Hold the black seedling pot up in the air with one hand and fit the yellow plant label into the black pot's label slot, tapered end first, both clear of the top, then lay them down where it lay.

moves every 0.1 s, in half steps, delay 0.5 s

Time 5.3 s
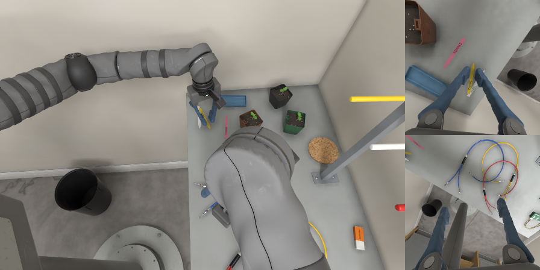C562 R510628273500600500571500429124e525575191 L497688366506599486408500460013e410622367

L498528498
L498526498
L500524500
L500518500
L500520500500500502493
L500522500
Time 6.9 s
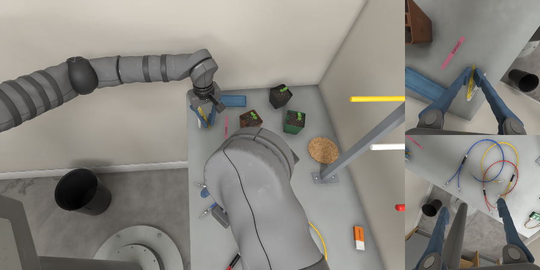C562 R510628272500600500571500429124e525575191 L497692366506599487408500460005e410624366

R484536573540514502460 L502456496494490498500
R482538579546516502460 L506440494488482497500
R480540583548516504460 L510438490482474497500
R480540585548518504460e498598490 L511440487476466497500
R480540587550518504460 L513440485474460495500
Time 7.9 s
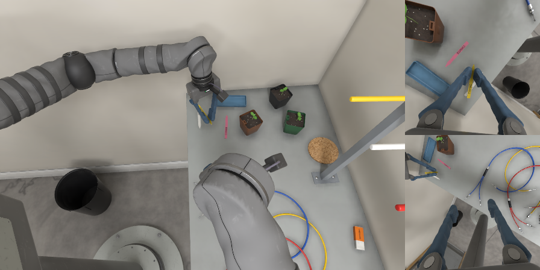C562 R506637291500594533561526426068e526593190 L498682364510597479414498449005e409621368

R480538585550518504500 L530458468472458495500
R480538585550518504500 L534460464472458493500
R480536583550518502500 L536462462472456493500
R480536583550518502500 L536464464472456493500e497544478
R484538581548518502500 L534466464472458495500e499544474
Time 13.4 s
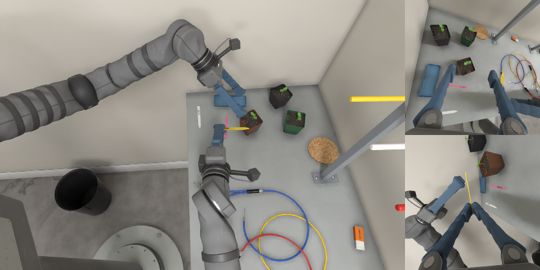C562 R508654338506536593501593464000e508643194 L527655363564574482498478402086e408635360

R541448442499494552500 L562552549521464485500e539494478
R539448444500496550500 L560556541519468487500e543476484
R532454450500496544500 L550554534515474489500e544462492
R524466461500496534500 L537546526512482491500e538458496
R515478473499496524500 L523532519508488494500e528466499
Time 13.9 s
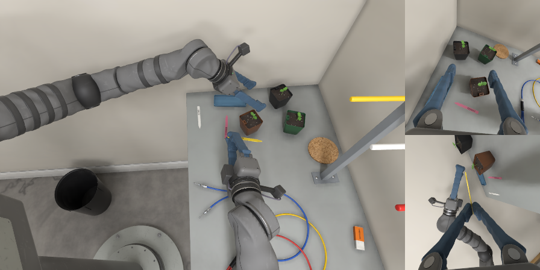C562 R515645327492537593472588462000e516630184 L539662373572569508521490403086e411634360

L511520511
hold
hold
hold
R500500500
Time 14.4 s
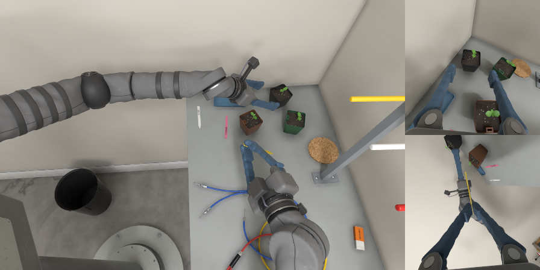C562 R523635316477532592445573460000e517624176 L551673382573560532541499409086e421627357

L502502500
L508506504
L518514509
L533526516
L543536522
L549540524
L545536522
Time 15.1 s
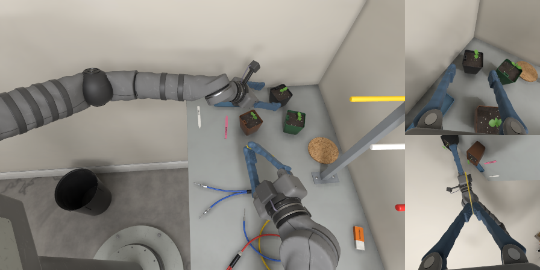C562 R524634315475531592442571460000e517624175 L552675383573559534542500409086e422626356

L535528516
L523518511
L512512507
hold
hold
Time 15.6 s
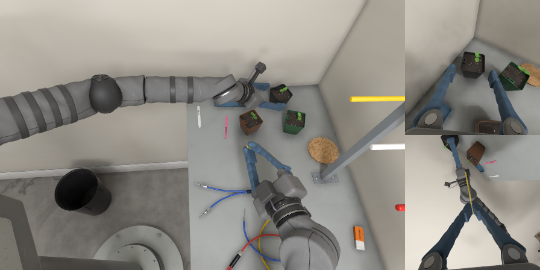C562 R524634315475531592442571460000e517624175 L558680386573559533542500409086e430626349

L500500500500498500460
L500500500500498500460
L500500500500500500460
L500500500500500500460
L500500500500500500460
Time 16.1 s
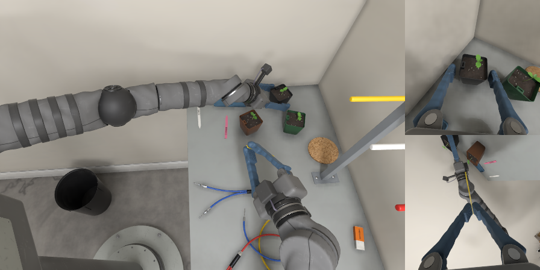C562 R524634315475531592442571460000e517624175 L563684388573559534542500409086e441622337

L500500500500500500490
L500500500500500500490
L500500500500500500490
hold
hold
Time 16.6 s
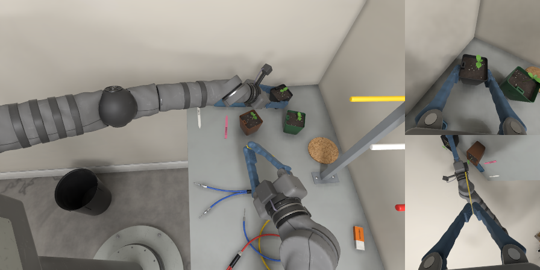C562 R524634315475531592442571460000e517624175 L563684388573559534542500409057e441622337

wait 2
R500498502500500502500 L500492500502502500500
R502494502500500506500 L498482498502506500500
R502490506501500514500 L496460492500514500500
R504486508499498520500 L491442486498522500500
R502482510499498526500 L487422481498532500500
R505480512499496528500 L483412475500542500500
R505478512499496530500 L480406469500548500500
R507478512500496532500 L478408465500550500500
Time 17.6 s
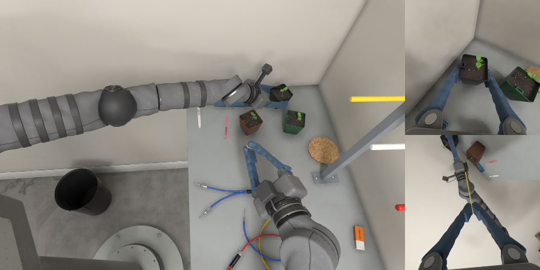C562 R524634315474531592441570460000e517624176 L563682388573559534541500409057e438622341

R505478512498498532500 L474416457498552500500
R505478512498498534500 L466430450498552500500
R505478512498498532500 L455450438498552500500
R507478512500496534500 L446466429498552498500
R505476512500496532500 L440482421498550498500
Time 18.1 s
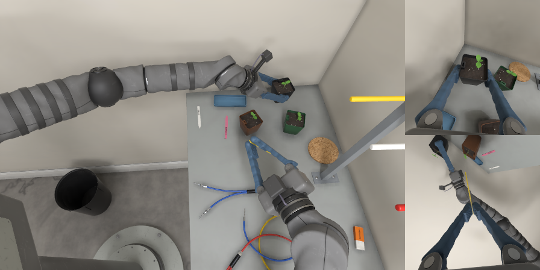C562 R525631317468527591431560458000e518625179 L561669384578559518522501402057e429620353

R507476512500496532500e497510528 L436490417498550500500
R505476512500498532500e494518532 L434492417498550500500
R507478512498498532500e490526535 L434492415498552500500
R507478512498498534500e488528537 L434492415498552500500
R507478512500496532500e486528537 L432494415498552500500
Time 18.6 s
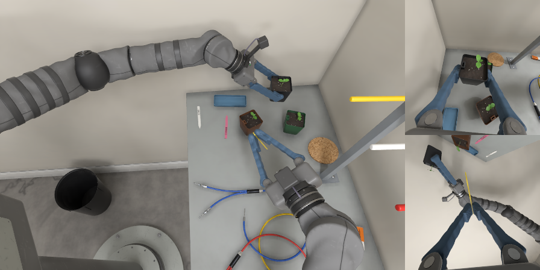C562 R526626319460519590419540456000e518625186 L553656373579560488484500401057e418617364

R505480514500496532500e486526539 L432494415498552500500
R503482516499498530500e486526539 L432494417498550500500
R497488522499498526500e484524537 L432494417498550500500
R493492526499498520500e484522537 L432494417498550500500
R485500531499498514500e482524539 L434494421498550500500
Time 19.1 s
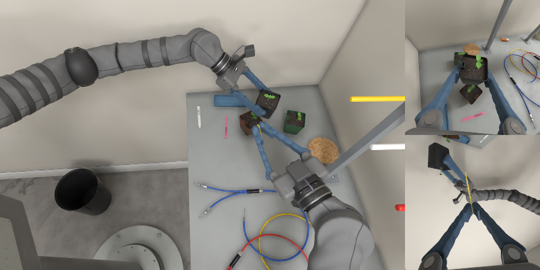C562 R527621322455510589413520454000e516629192 L539654356570560462452500412057e411618368

R482506535498500510500e480528541 L438492427498546500500
R480512535500500506500 L451494440500538500500
R482514533500500504500 L464496456500528500500
R487516527 L479498475
R489516521500500502500
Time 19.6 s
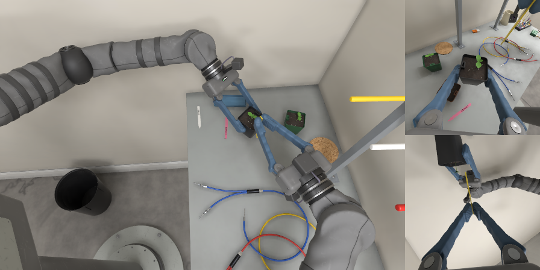C562 R527618325452502588412505452000e514633199 L527654341556560442428500431057e408618369

R493514514
R494512508
hold
hold
R500500502
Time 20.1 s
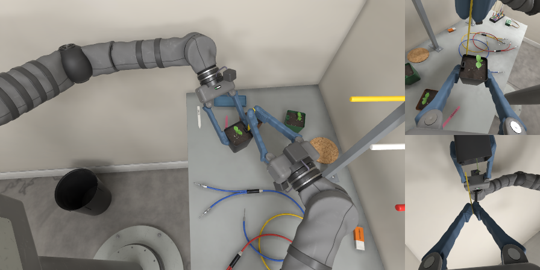C562 R524620332452500588412500452000e511637206 L518653330540559430413500450057e408617370

hold
hold
R500500500
hold
R500504498502502502500
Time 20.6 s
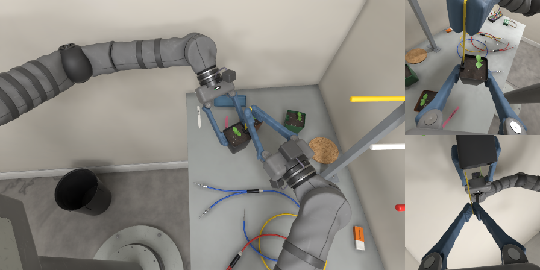C562 R523622333452500588412500452000e510638207 L517653330539559430413500451057e408617370

R502506498504502502500
R502510498
R500512500
R500514500
R500516500
R500516500
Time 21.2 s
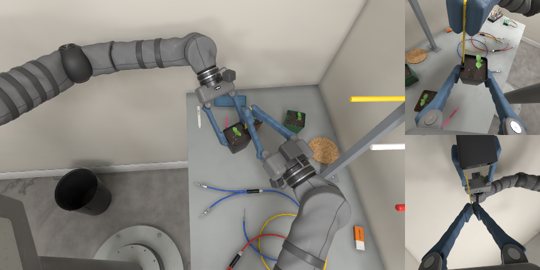C562 R523623333452499588412500452000e509639207 L517653330539559430413500451057e408617370

R500516500
R500514500
R500514500
R500514500
R500514500
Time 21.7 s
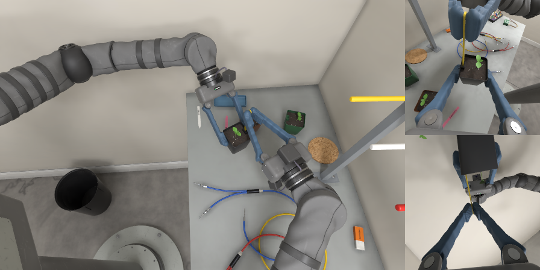C562 R523626333452498588412500452000e508640207 L517653330539559430413500451057e408617370

R500514500
R500512500
R500510500
hold
hold
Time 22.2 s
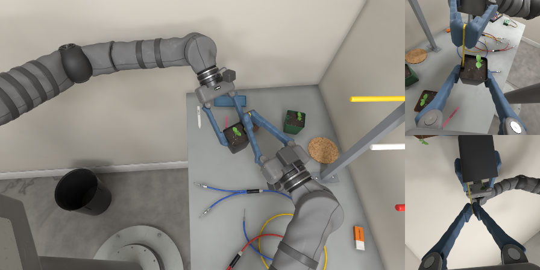C562 R523629333452498588412500452000e507641207 L517653330539559430413500451057e408617370

hold
R500504500
hold
hold
R500504500
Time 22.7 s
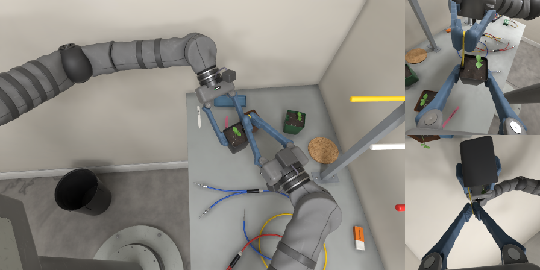C562 R523630333452498588412500452000e507642208 L517653330539559430413500451057e408617370

hold
hold
R498504500500500500516
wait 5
R504498496
R507496488
R517490473
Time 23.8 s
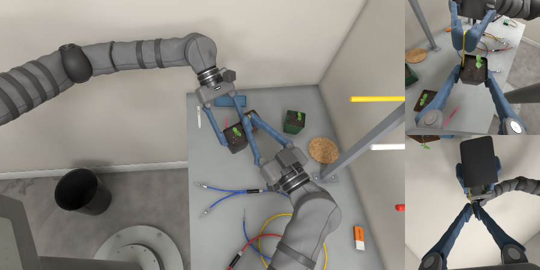C562 R523631333452498588412500452005e507642208 L517653330539559430413499451057e409617370

R524484455
R533474438e512492459 L504500504500498500500
R540464426e510494457 L513502513500492500500
R539460428e510492459 L525504529500482500500
R533464440e510490467 L540506546500472500500
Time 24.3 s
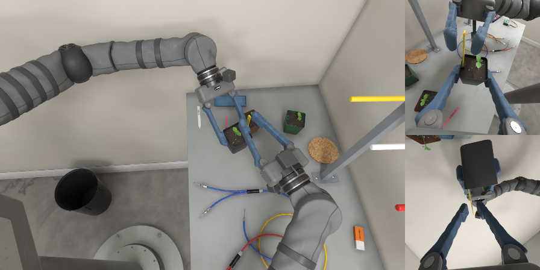C562 R523631332452498588412500452022e507642207 L517653330539559430413500451057e408617370

R522476459e509490476 L553506563500462500500
R513486477e505494488 L562508575500454500500
Re502496496 L566510581500450500500
L568510583500448498500
L570508585500448498500
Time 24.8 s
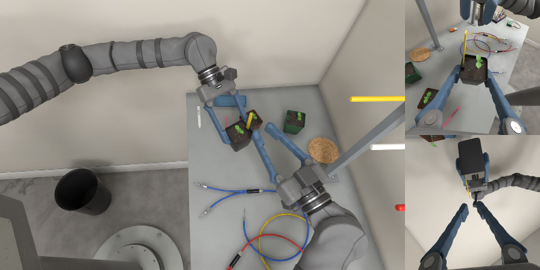C562 R530625320453498588412500453022e509641200 L520653332543559432416499446057e409617369

L570508585500448498500
L570508585500448498500
L568508587502448498500
L568508585502448498500
L568508585502448500500
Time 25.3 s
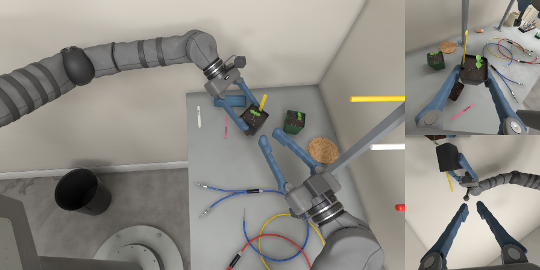C562 R532623316453498588412500453022e510640196 L532655347562559448436499423057e409618369

L566510585502448500500
L566510585502448500500
L562516579502448498500
L556528571502448498500
L545550558502448498500
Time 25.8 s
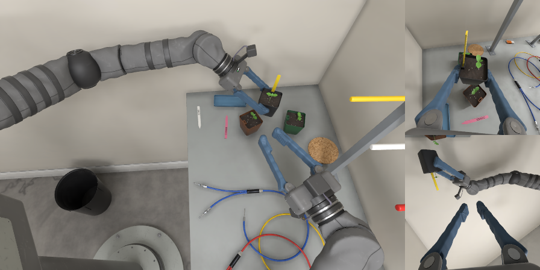C562 R532622316452498588412500452022e510640196 L547657366577559475470499405057e415618365

L532568546502448498500
L524584535502448500500
L517590527502450500500
L515586519500456500500
L511576515502462498500
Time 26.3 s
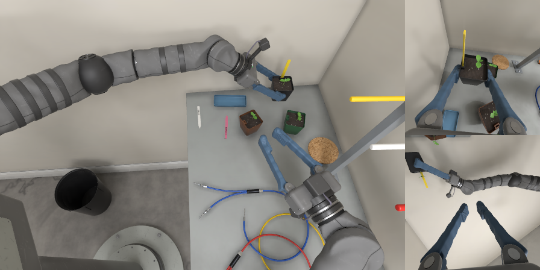C562 R532622316452498588412500452022e510640196 L558661380581559501501499400057e424617359

L506558510502474498500
L504540506502484500500
L502522502
hold
hold
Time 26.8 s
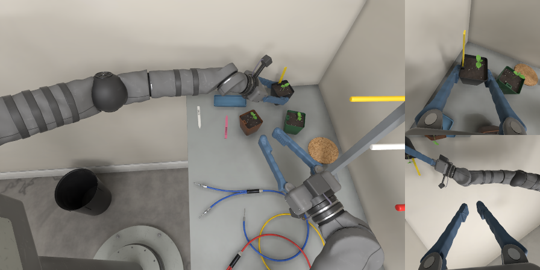C562 R532623316452498588412500452022e510640196 L563677387576559527534499406057e433621348

hold
hold
L500502500500500500529
hold
hold
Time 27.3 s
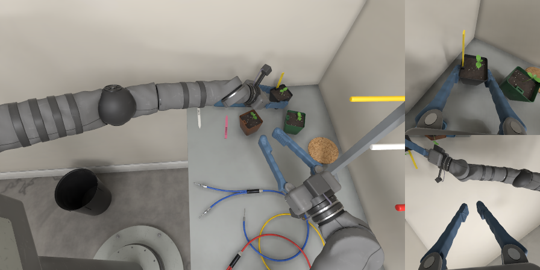C562 R532622316452498588412500452022e510640196 L563683388573558534543500410057e440622338

hold
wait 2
L496494498
L486486493
L467472486
L447458477
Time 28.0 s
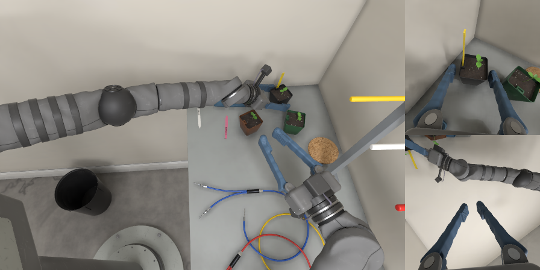C562 R532622316452498588412500452022e510640196 L563684388573559534543500410086e440622338

L432440469
L426426466
L432426467e422464584
L445436475e443452567
L461456482e464454546
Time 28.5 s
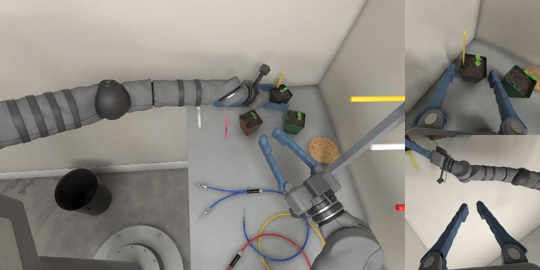C562 R532622316452498588412500452022e510640196 L560680386573558535543500410086e431624348

L478476491
hold
hold
hold
hold
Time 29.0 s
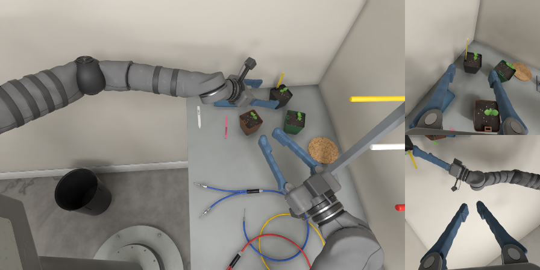C562 R532622316452498588412500452022e510640196 L547667380574558535543500410086e416619364

hold
hold
hold
hold
hold
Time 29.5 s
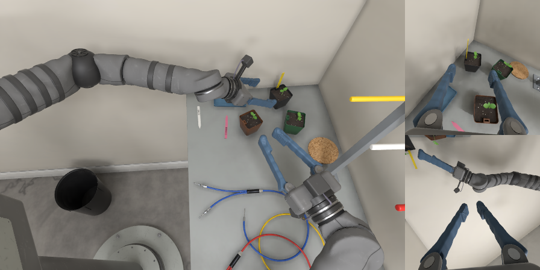C562 R532622316452498588412500452022e510640196 L546666380573558535543500410086e415618365

hold
hold
hold
hold
hold
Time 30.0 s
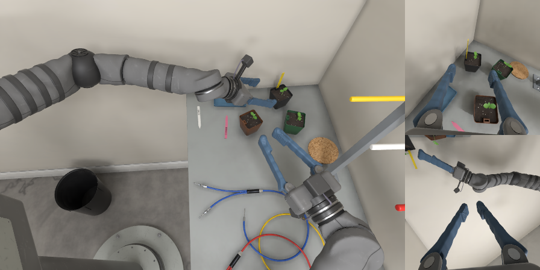C562 R532622316452498588412500452022e510640196 L546666380573558535543500410086e415617365

done
